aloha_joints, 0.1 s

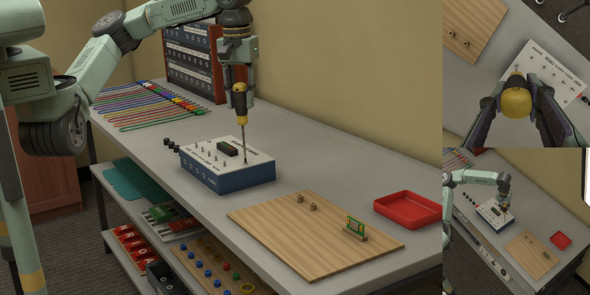R joints -48 112 70 105 62 102 83, 651 -75 223, 0 0 -100, -55 83 0, 30. Torso joints 610. Base. Camera -8 -1182 576, 44 83 -34, 86 -50 -8
[-0.842, 1.962, 1.218, 1.827, 1.087, 1.787, 1.450, 0.25, 0.610, 0.000, 0.000, 0.000]

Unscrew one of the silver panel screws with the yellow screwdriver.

[-0.861, 2.008, 1.255, 1.828, 1.056, 1.735, 0.964, 0.16, 0.610, 0.000, 0.000, 0.000]
